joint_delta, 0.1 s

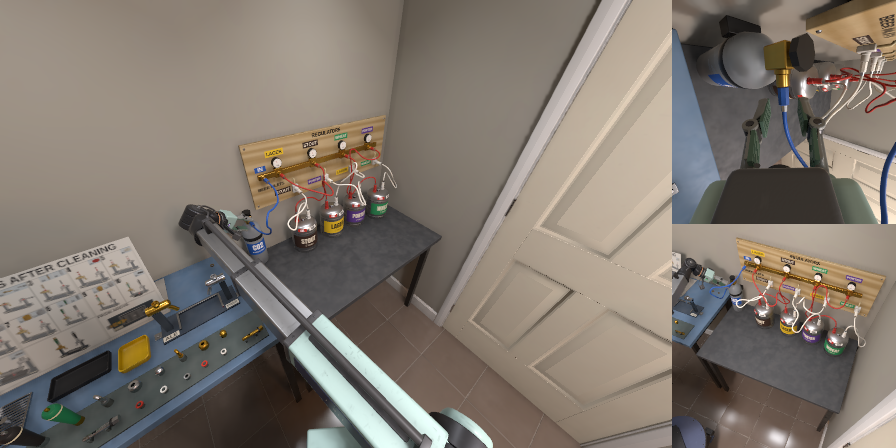R joints -44 95 190 190 -49 -83 3, 797 490 288, 65 -41 -63, 37 -56 74, 36. Torso joints 603. Head -4 38. Camera 41 165 865, 78 -5 -62, -6 -100 0

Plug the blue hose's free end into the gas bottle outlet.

R471525497497496462500500 E499500
